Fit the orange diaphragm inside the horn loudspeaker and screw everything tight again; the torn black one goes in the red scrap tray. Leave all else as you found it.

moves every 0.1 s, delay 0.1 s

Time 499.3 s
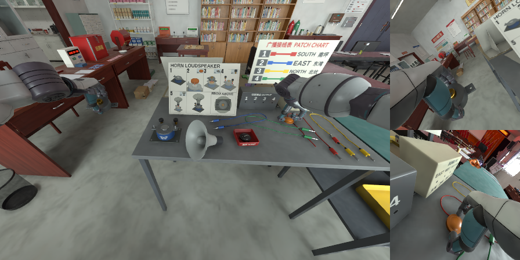C541 R640616402500600500600500496030t524523637i524593638m509554586e629541291 L392575387489593535516536408067t522486653i530399655m506398655e328534253

R500493500
R500490500i501494499m500500496
R500488500
R500487500m500501497e500492501
R500492500e499493502
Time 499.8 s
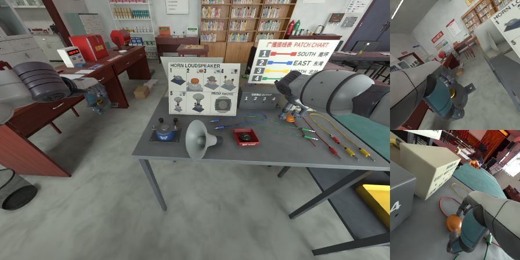C541 R640612402500600500600500496030t523523637i524593638m509554581e630539290 L392575387489593535516536408067t522486653i530399655m506398655e328534253

hold
hold
hold
R500488499500498500500
R499475499500495500500
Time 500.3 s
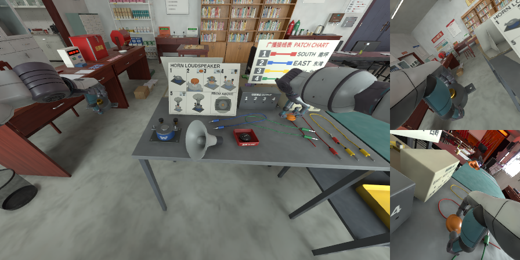C541 R640610402500600500600500496030t523523637i524593638m509555579e629537290 L392575387489593535516536408067t522486653i530399655m506398655e328534253

R493461499500493500500
R487454498500493500500e506477493
R481445498500493500500e504471493
R478442496500493500500e503471494
R469444495501493501500e503474493
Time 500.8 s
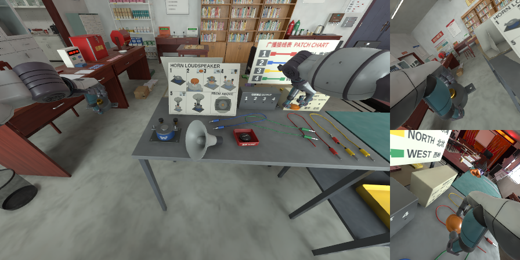C541 R635589401501600501600499508030t523523637i524593638m509555579e633527287 L392575387489593535516536408067t522486653i530399655m506398655e328534253

R460453492503493501500e503480493
R449468490507493500500e504485493
R440486488509493499500t502507498m500501499e504493494
R436497488510493500500e502500498
R435500488511493500500e499503502
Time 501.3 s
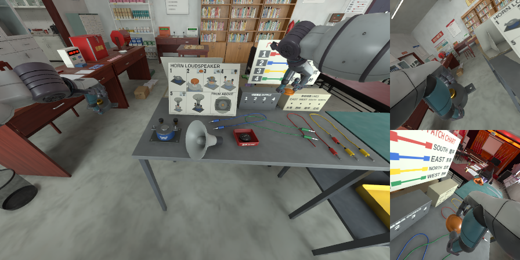C541 R612568397501599511598497521031t523523637i524593638m509555579e635518283 L392575387489593535516536408067t522486653i530399655m506398655e328534253

R435502487511494500500e496503505
R434502487511494499500e491499509
R434502487511494499500e487500513
R434502487510494499500e484502516
R435501487508494499500e478500520
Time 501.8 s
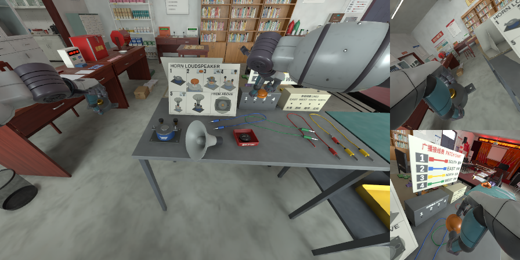C541 R577568392502595532594488530031t525523636i524593638m509556578e631518286 L392576387489593534516536408067t522486653i530399655m506398655e328534253

R435500488505493498500e471497524
R435500489501494498500e466495526
R435501490497494498500e460494528
R435500491493494498500e455492528
R435498491490494498500e451477524
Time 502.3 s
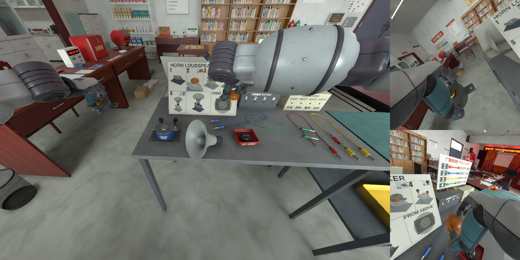C541 R542568386501592538590482540031t525523636i524593638m509556578e616516299 L392575387489593534516536408067t522486653i530399655m506398655e328534253

R435500490488493499500e446464519
R435498491488493499500e444468517
R436498491488493499500e443472514
R436499491488494499500e443479512
R436500491488494500500e445491512
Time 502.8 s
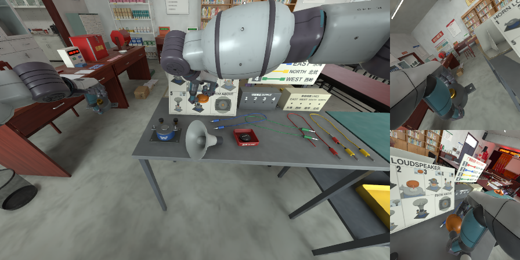C541 R507569382501598519584489553031t525523636i524593638m509556578e587502310 L392575387489593534516536408067t522486653i530399655m506398655e328534253

R437505491489493500500e449503512
R441516492491492500500e452512512
R447529492494492500500e459520511
R459537493497493501500e468521509
R470540494499493501500e480530509
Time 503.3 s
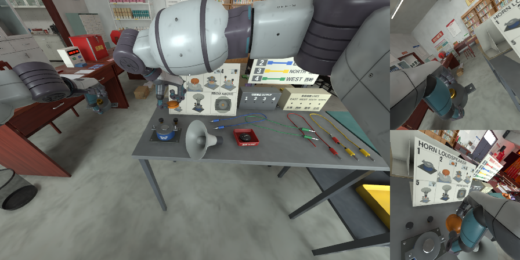C541 R475575377501600501576499565031t525523636i524593638m509556578e559504317 L392575387489593534516536408067t522486653i530399655m506398655e328534253

R481536496500494501500e493543510 Le500500500
R489531498500494501500e500547509
R495523499501495501500e504532505
R499516499501496501500t499507499i501493498e505516502
R500507499501497500500
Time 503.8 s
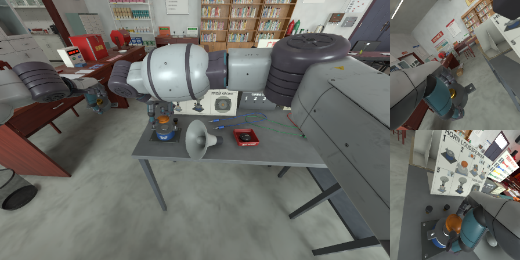C541 R464592375500600499569501573031t525523636i524593638m509556578e554522321 L392575387489593534516536408067t522486653i530399655m506398655e328534253

hold
hold
L500500500
hold
hold
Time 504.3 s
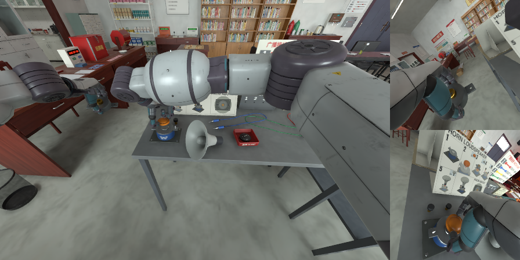C541 R465595375500600500567500575031t523523637i524593638m509556578e554524321 L392575387489593535516536408067t522486653i530399655m506398655e328534253

hold
R500509499
R501518498
R501520499
R500514500
R500511499
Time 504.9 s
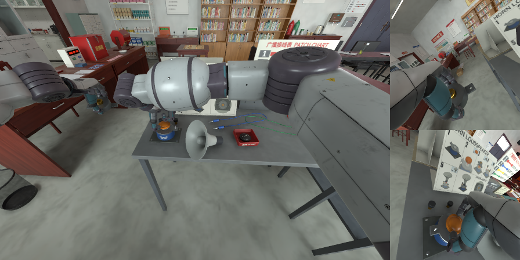C541 R465600374500600500567500575031t523523637i524593638m509556578e555527322 L392575387489593534516536408067t522486653i530399655m506398655e328534253

R500508499t501505499i501495499
R500504500t500502500i500498500
Rt500500501i500500501
Rt500500502i500501502
Rt499500503i499501503
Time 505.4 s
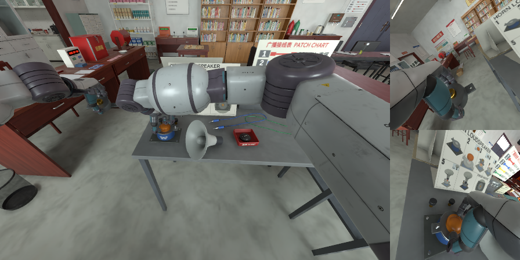C541 R465604374500600500567500575032t523522637i524593638m509556578e554530322 L392575387489593535516536408067t522486653i530399655m506398655e328534253

R500502500t498500502i499502503
Rt498498504i499503506
Rt497498504i499504506
Rt498498504i499505506
Ri499506505
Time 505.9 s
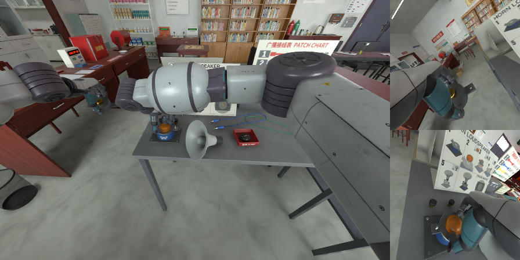C541 R465602375500600501567499575033t521521641i524593643m509556578e554529322 L392575387489593535516536408067t522486653i530399655m506398655e328534254

Rt499497502i498507504
R501507501t499497502i498508503
R501507501t500497501
R501506500t501497500i499509502
R501504500
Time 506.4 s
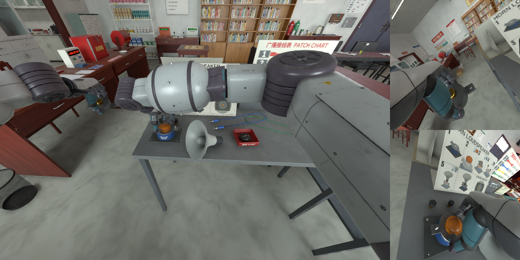C541 R465602375500600501567499575034t520521644i523594646m509556578e554529322 L392575387489593535516536408067t522486653i530399655m506398655e328534254

R501501501i499509501
R501499501t501500500e500497500
R501493501t501501500e503493499
R500488500i500500499m500500502e502492499
R500489499i500496498m500499507
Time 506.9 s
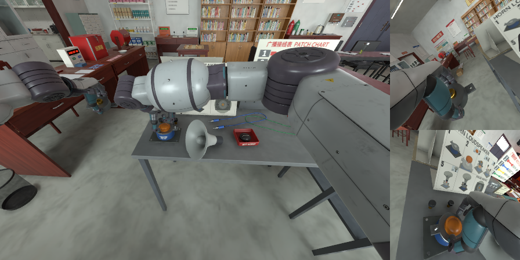C541 R465600374500600500567500575041t521518644i522603647m509556578e554527322 L392575387489593534516536408067t522486653i530399655m506398655e328534253

R500496499t500499500i500495498m500498509
Rm500498509
Rm500500507
Rm500500505
hold
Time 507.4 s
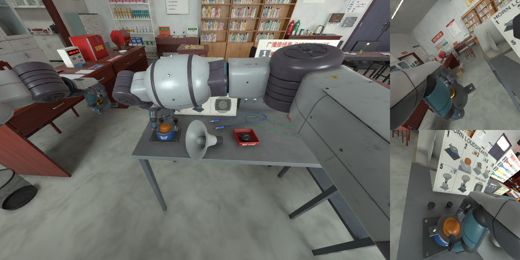C541 R465598374500600500567500575037t522518644i522598645m509554589e555525322 L392575387489593535516536408067t522486653i530399655m506398655e328534253

Rm500500502
hold
R500499500500499500500
R501489500500495500500
R503477500500490500500
R511465498500487501500e525476495
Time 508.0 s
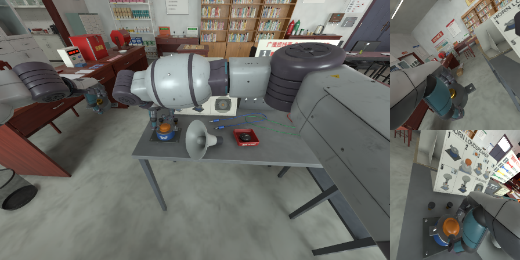C541 R465596374500600500564500577038t522518644i522598645m509554593e556524321 L392575387489593534516536408067t522486653i530399655m506398655e328534253

R519457495500486501500
R531451492502486500500
R540453490503485500500e557472483 L502500499
R550465487506485500500e567479478 L512501498498501500500
R559479484509486500500e577489472 L524501497496502500500
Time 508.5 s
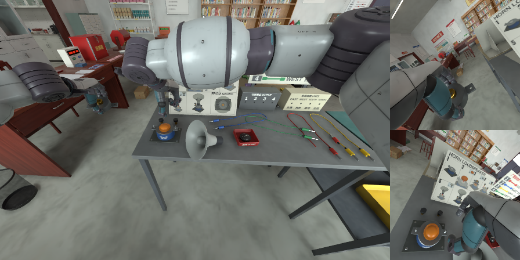C541 R477574371500600503542497591038t522518644i522598645m509554593e577510316 L392575387489593535516536408067t522486653i530399655m506398655e328534253

R564492482512486500500e581498466 L538503496494504500500
R566499482513487500500e581505460 L549505495492505500500
R564501482513488499500e578509455 L555506494491505499500
R563501483512488499500e572511449 L557505493491506499500
R561500483511488498500e569513443 L557506492491506499500
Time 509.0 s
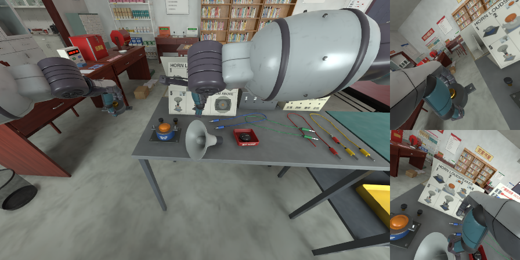C541 R509568362498597525518476595038t522518644i522598645m509554593e617510296 L413578384492597525510525404067t522486653i530399655m506398655e333528266

R560498483510489498500e563509437 L557506493491506498500
R559495484508489498500e558508431 L555505493491505498500
R558492485506489497500e553512427 L553505494491505498500
R559490485504489497500e549515421 L551505494492505498500
R560487485503489498500e540514418 L546505495493505498500
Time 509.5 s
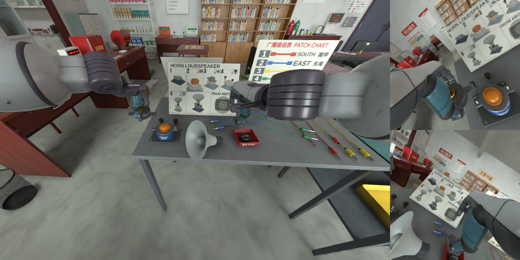C541 R541566354496591541496459591038t522518644i522598645m509554593e650515261 L443581379496599509500509400067t522486653i530399655m506398655e346518287

R561484486502489498500 L539506495495505498500
R562483485501488498500 L530510495496504498500
R562483485501488498500 L520514497497502499500
R561482486501489498500 L511517499498501499500
R558483488501490498500 L505519500
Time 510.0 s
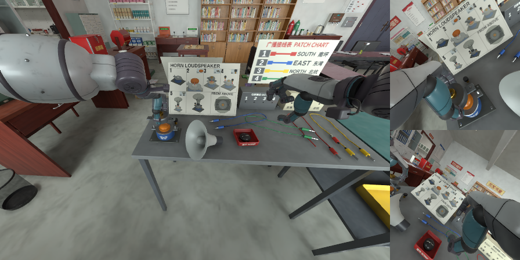C541 R573558345491590543475456586038t522518644i522598645m509554593e666525218 L462586376499600500493500400067t522486653i530399655m506398655e357515299

R554485489500490498500 L501517500
R548486490500491498500 L500513500
R540488491500493498500
R531492493500494499500
R521494496500496499500
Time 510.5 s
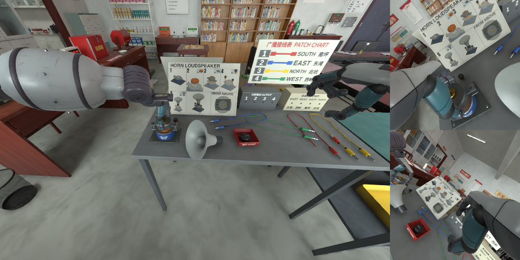C541 R599550338488589544458456579038t522518644i522598645m509554593e667534194 L464594376500600499492499400067t522486653i530399655m506398655e358519301

R513496498500498499500
R506498499 L500500500
hold
Lt502477497i498515498m501506499
hold
hold
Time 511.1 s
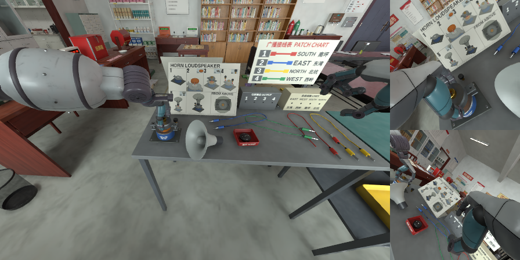C541 R606548336487589543454456577038t522518644i522598645m509554593e667536191 L464594376500600499492499400067t522486653i530399655m506398655e358519301

L500500500
L499501501500499500500
L499502501
L500503500
L500504499
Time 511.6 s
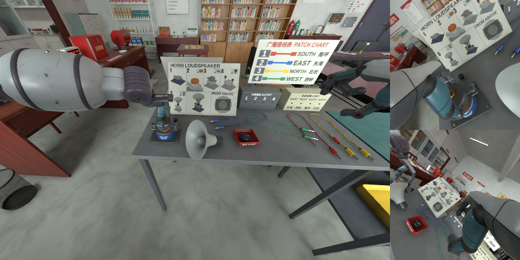C541 R606548336487589543454456577038t522518644i522598645m509554593e667536191 L464594376500600499493499400067t522486653i529398655m506398655e358519301

L500503499
L500503500
hold
hold
hold
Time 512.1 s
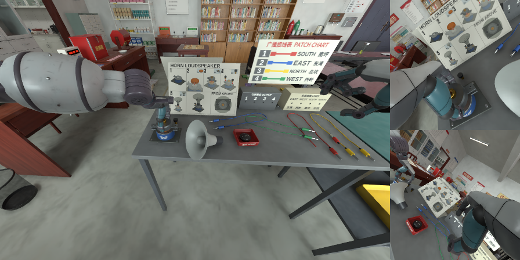C541 R606548336487589543454456577038t522518644i522598645m509554593e667536191 L464596376500600499493499400067t522486653i529398655m506398655e358520301

L500503500
L500506500
L500507500t501478497
L500506500
L500504500
hold
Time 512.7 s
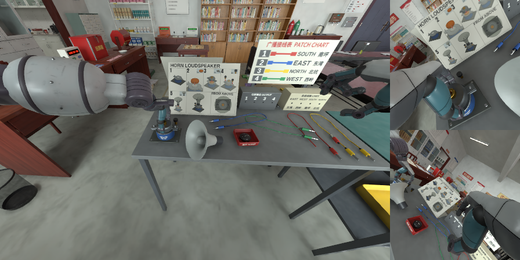C541 R606548336487589543454456577038t522518644i522598645m509554593e667536191 L464599376500600499493499400067t522486653i529398655m506398655e358521302

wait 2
Lt500489500i500507500m501503500
Lt500499500i500500501m500501500
Lt500501500i500499500m500499500
hold
Lt500501500i500500499m500499500
L500501500i500499500m500499500
Lt500505500i500495500m500495500
Lt500507500i500493500m500494500
Lt500504500i500495500
